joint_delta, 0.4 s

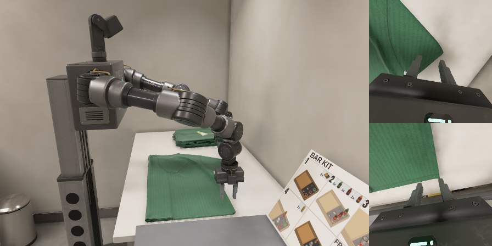R joints 83 29 -117 73 -60 3 -135, 579 -305 881, 0 0 -100, 100 2 0, 40. L joints 77 -6 -146 17 -52 44 46, 682 193 879, 0 0 -100, 100 1 0, 44. Torso joints 849. Base. Camera 314 -1234 1470, 9 96 -27, 100 -10 -2

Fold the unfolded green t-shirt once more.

R503501499503499501501500 L503501510502490493491500 T463 B500500500
